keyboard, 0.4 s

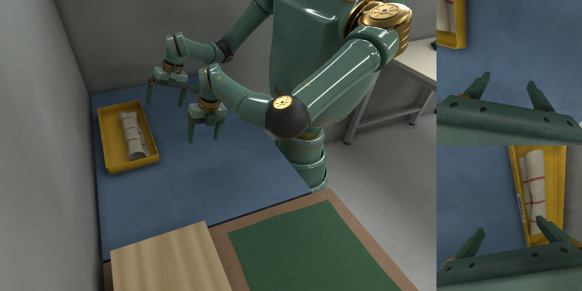R -200 570 868, -30 94 -14, -87 -33 -35, 110. L -52 601 702, -16 98 -7, 92 18 34, 80. Base. Camera 683, 0 67 74, 100 1 0

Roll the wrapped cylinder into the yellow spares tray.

esc
